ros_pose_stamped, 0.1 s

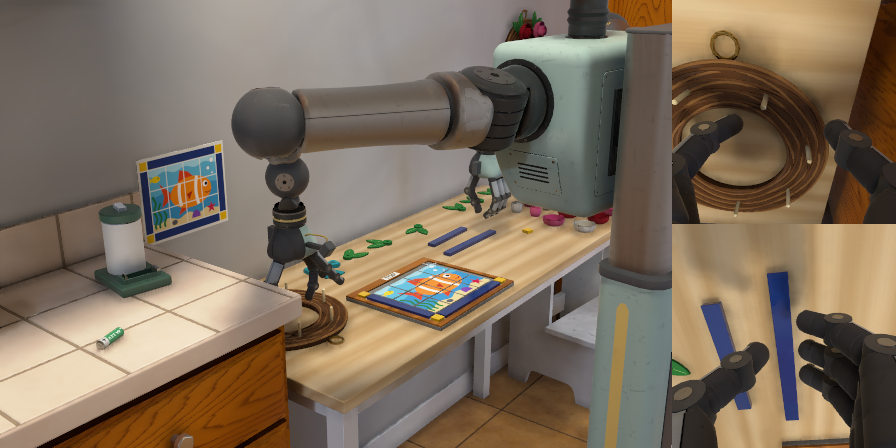R 520 -341 800, 1 0 -100, -99 -11 -1, 21, tips 0 -20 145, 23 18 147, 0 18 146, -23 18 146. L 380 385 821, 1 -1 -100, -12 99 -2, 60, tips 0 39 145, 23 -101 131, 0 -38 147, -23 -102 129. Base. Camera -686 1192 1410, 72 -62 -32, -66 -75 -3
right_pose: {position: {x: 0.5202, y: -0.3413, z: 0.7998}, orientation: {x: -0.745, y: 0.668, z: -0.003, w: 0.004}}
right_gripper: {position: 0.0210}
right_thumb: {thumb_x: 0.0000, thumb_y: -0.0203, thumb_z: 0.1447}
right_index: {index_x: 0.0230, index_y: 0.0180, index_z: 0.1467}
right_middle: {middle_x: 0.0000, middle_y: 0.0184, middle_z: 0.1464}
right_ring: {ring_x: -0.0230, ring_y: 0.0181, ring_z: 0.1465}
left_pose: {position: {x: 0.3796, y: 0.3846, z: 0.8212}, orientation: {x: -0.058, y: 0.998, z: -0.008, w: 0.004}}
left_gripper: {position: 0.0600}
left_thumb: {thumb_x: 0.0000, thumb_y: 0.0395, thumb_z: 0.1453}
left_index: {index_x: 0.0230, index_y: -0.1007, index_z: 0.1309}
left_middle: {middle_x: 0.0000, middle_y: -0.0382, middle_z: 0.1466}
left_ring: {ring_x: -0.0230, ring_y: -0.1021, ring_z: 0.1292}
base: {forward: 0.0000, left: 0.0000, turn_left: 0.000}

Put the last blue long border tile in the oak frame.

right_pose: {position: {x: 0.5187, y: -0.3277, z: 0.7873}, orientation: {x: -0.745, y: 0.667, z: -0.003, w: 0.005}}
right_gripper: {position: 0.0174}
right_thumb: {thumb_x: 0.0000, thumb_y: -0.0186, thumb_z: 0.1442}
right_index: {index_x: 0.0230, index_y: 0.0144, index_z: 0.1466}
right_middle: {middle_x: 0.0000, middle_y: 0.0158, middle_z: 0.1463}
right_ring: {ring_x: -0.0230, ring_y: 0.0155, ring_z: 0.1464}
left_pose: {position: {x: 0.3796, y: 0.3845, z: 0.8212}, orientation: {x: -0.058, y: 0.998, z: -0.008, w: 0.004}}
left_gripper: {position: 0.0598}
left_thumb: {thumb_x: 0.0000, thumb_y: 0.0401, thumb_z: 0.1454}
left_index: {index_x: 0.0230, index_y: -0.1034, index_z: 0.1283}
left_middle: {middle_x: 0.0000, middle_y: -0.0378, middle_z: 0.1466}
left_ring: {ring_x: -0.0230, ring_y: -0.1022, ring_z: 0.1291}
base: {forward: -0.0001, left: -0.0001, turn_left: 0.000}
